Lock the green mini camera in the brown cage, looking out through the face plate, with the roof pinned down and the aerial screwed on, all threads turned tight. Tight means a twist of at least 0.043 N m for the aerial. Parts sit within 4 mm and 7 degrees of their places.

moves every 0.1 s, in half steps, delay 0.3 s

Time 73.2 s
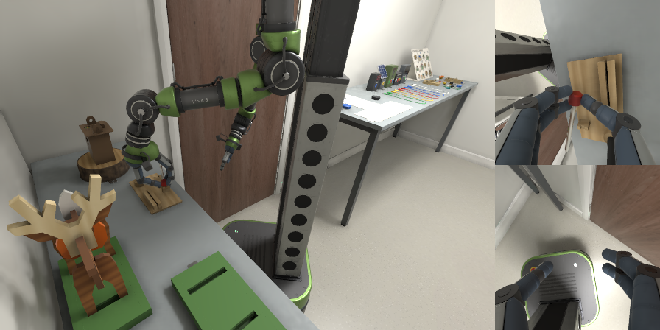C531 R482665523468595498516507598069t500456645i512543646m488543646e524532520 L444610407529594517414533462010t500512644i512484646m488486646e525531417

L410418503476478542500
L403432501473468539500m500518493
L403444501475464532500
L419460504480468523500
L440474507486476515500
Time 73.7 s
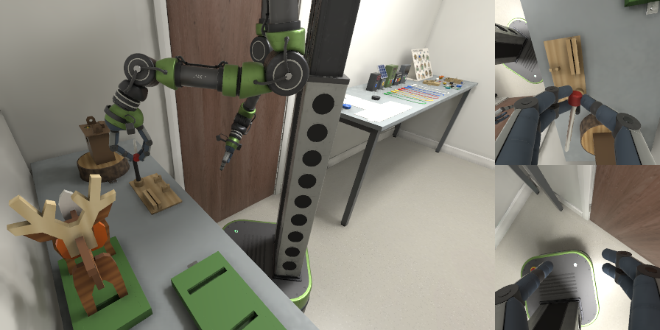C531 R482665523468595498516507598069t500456645i512543646m488543646e524532520 L426590408500600502412501453009t500512644i512484646m488486646e528531414

L467486505492486507500
hold
L500498500
L503498500501500502500
hold
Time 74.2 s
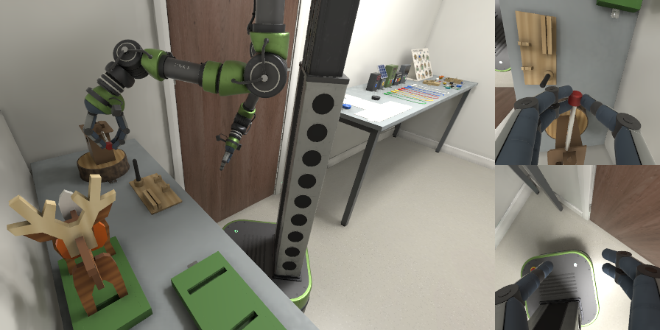C531 R482665523468595498516507598069t500456645i512543646m488543646e524532520 L411583408487599489424483438009t500512644i512484646m488486646e517532413

hold
L498500504500498500500
L498500507
L495498510500496500500
L495498510
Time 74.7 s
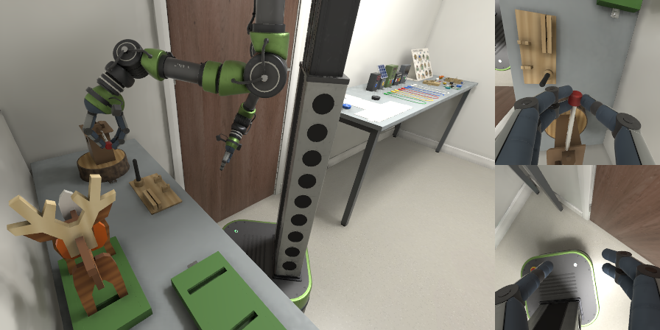C531 R482665523468595498516507598069t500456645i512543646m488543646e524532520 L411583409487599489424483437009t500512644i512484646m488486646e517532413

L495498510500496500500
L497498508500496500500
L497498508501496502500
L495498510501496502500
L495498510500496500500
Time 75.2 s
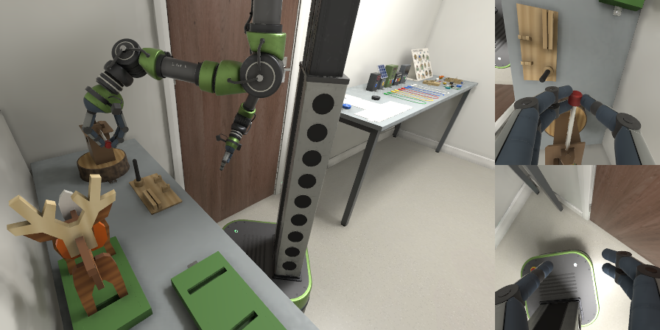C531 R482665523468595498516507598069t500456645i512543646m488543646e524532520 L409583411487599489426483435009t500512644i512484646m488486646e515532413

L495498510500496500500
L495498510
L494498511
L494498511
L494498511
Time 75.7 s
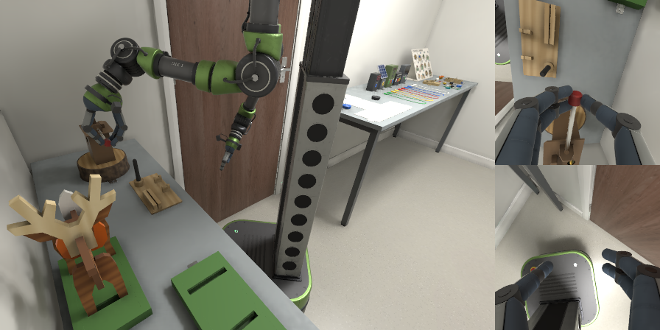C531 R482665523468595498516507598069t500456645i512543646m488543646e524532520 L407583413487599489428483433009t500512644i512484646m488486646e512532414

L494498511
L492498509
Lt500479489i500522489m500518492
hold
hold
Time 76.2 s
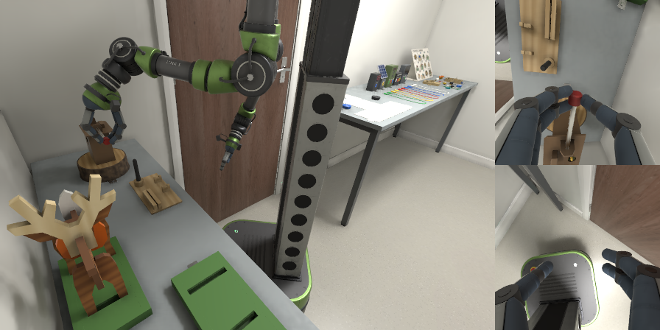C531 R482665523468595498516507598069t500456645i512543646m488543646e524532520 L405583415487599488428483433009t500512644i512484646m488486646e509532414

L503498500
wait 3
L489498518
L475498535
L462498548
L459498551
